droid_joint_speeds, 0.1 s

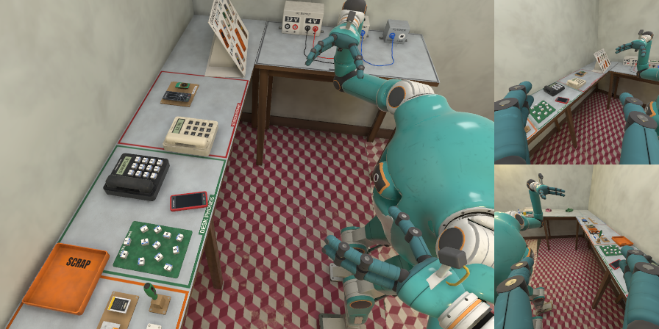R joints 43 61 53 128 -50 90 -99, 308 -251 380, 30 92 -27, 95 -28 11, 126, tips 0 -75 146, 12 74 147, -12 74 147. L joints 42 63 63 129 -60 87 -91, 325 285 421, 57 -80 -17, -82 -55 -14, 126, tips 0 75 145, 12 -74 147, -12 -74 147. Torso joints 413. Base. Camera 505 537 879, 4 -64 -77, -100 -7 0

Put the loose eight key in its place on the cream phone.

[-0.02, -0.02, 0.05, -0.02, 0.02, 0.04, -0.02, 0.00, 0.000, 0.000, 0.000, 0.000, 0.000, 0.000, 0.000, 0.000, 0.000, 0.01, 0.03, -0.02, 0.03, 0.00, -0.03, 0.04, 0.00, 0.000, 0.000, 0.000, 0.000, 0.000, 0.000, 0.000, 0.000, 0.000, 0.000, 0.145, 0.124, -0.11]
